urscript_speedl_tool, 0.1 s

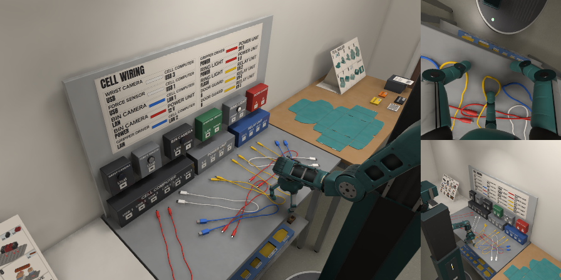R 328 961 835, 0 100 0, -79 0 -61, 80, tips 0 -50 152, 42 24 152, -41 24 152. Base. Camera 976, 1 61 79, 100 -1 0

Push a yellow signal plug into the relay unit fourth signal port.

speedl(in_tool([-0.024, 0.008, -0.051, 0.00, 0.00, 0.00]), a=5)
rq_move(105)
set_thumb([0.000, 0.000, 0.000])
set_index([0.000, 0.000, 0.000])
set_middle([0.000, 0.000, 0.000])
set_base([0.000, 0.000, 0.00])
